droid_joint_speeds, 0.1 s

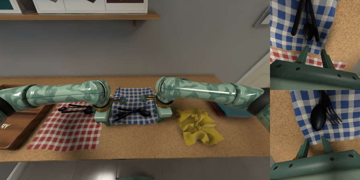R joints 88 36 -86 120 113 -110 23, 424 -118 834, 0 1 -100, 100 9 0, 40. L joints 88 39 -87 124 113 -111 31, 406 133 834, 0 1 -100, -100 0 0, 41. Torso joints 232. Base. Head 0 46. Camera 193 0 1267, 70 0 -72, 0 -100 0

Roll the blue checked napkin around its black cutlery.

[0.00, 0.00, 0.00, -0.02, 0.00, 0.00, -0.02, 0.68, 0.00, 0.00, 0.00, -0.02, 0.00, 0.00, -0.02, 0.67, -0.001, 0.000, 0.000, 0.00, 0.00, 0.00]
